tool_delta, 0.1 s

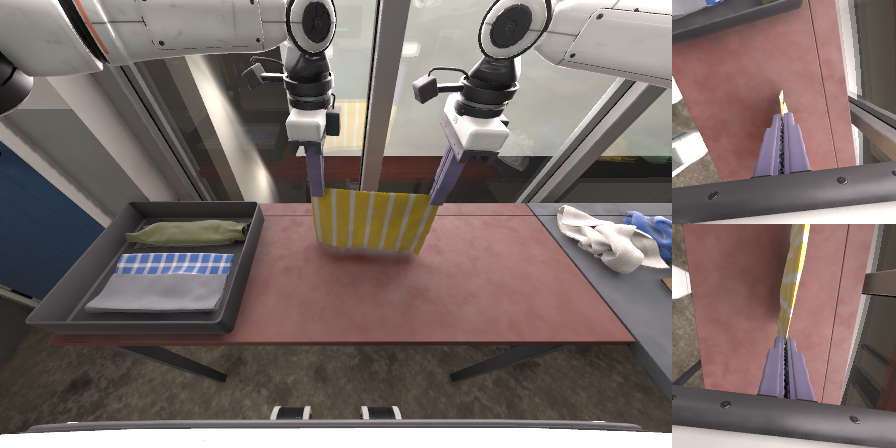R 200 298 333, 0 100 0, 10 0 100, 3. L -37 298 357, 0 100 0, 10 0 99, 2. Base. Head 0 49. Camera 1281, 0 75 66, 100 0 0

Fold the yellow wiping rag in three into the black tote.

R505499483500500501497 L505499484500500500498 B500500500
